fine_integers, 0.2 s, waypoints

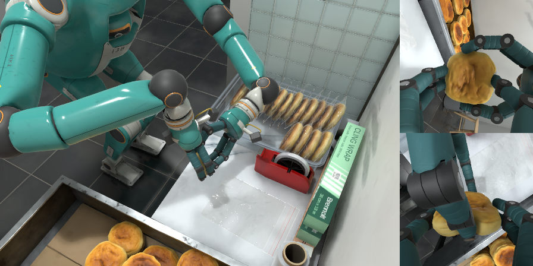R 537 -274 646, 14 12 -98, 84 -54 5, 81, tips 0 -51 146, 12 47 147, -12 47 147. L 547 -257 646, -29 -90 -31, -22 -25 94, 63, tips 0 44 145, 12 -35 147, -12 -36 147. Camera 777 -659 1258, -33 57 -75, 88 48 -2
53657,-27365,64629,-27113,-14889,-2759,8124,0,-5101,14588,1151,4739,14653,-1152,4726,14653,54740,-25719,64616,18424,-4205,-1235,6282,0,4438,14541,1151,-3538,14670,-1152,-3572,14706

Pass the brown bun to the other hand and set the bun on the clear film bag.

53656,-27350,64635,-27109,-14893,-2760,7784,0,-5107,14593,1152,4285,14653,-1151,4263,14653,54750,-25713,64623,18423,-4203,-1233,6001,0,4295,14533,1152,-3412,14665,-1152,-3361,14689
